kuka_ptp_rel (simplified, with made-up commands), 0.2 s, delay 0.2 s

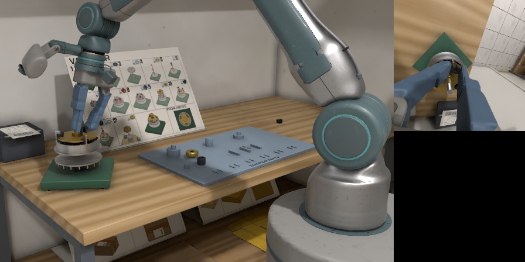R joints -19 30 90 17 54 16, 590 258 146, 3 26 -97, 10 96 26, 19. Torso joints 107. Base. Camera -404 795 460, 71 -65 -28, -68 -74 1

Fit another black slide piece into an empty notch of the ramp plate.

PTP_REL {A1 -0.12, A2 0.18, A3 -0.31, A4 -0.74, A5 0.30, A6 0.33}
GRIP(11.6)
